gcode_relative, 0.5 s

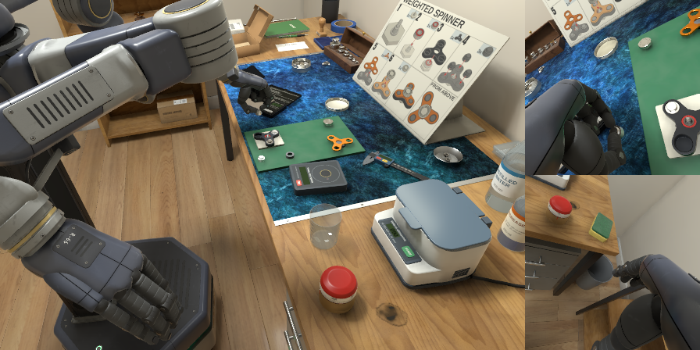R 266 -470 187, 0 0 -100, 94 -34 0, 96, tips 15 -12 123, 21 106 124, 4 106 125, -13 107 122, -28 104 102. L 470 190 50, 10 -6 -99, -91 -41 -7, 2, tips 18 -34 106, 19 -57 108, 7 -45 64, -10 -41 57, -22 -41 52. Base. Camera 429 -732 594, 3 76 -65, 100 -9 -5

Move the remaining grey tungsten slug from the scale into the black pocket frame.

T1 G91 G1 X0.0 Y-0.4 Z-0.2
T2 G91 G1 X-9.7 Y-69.8 Z2.3 A-2.4 B-2.2 C14.0 S0.0
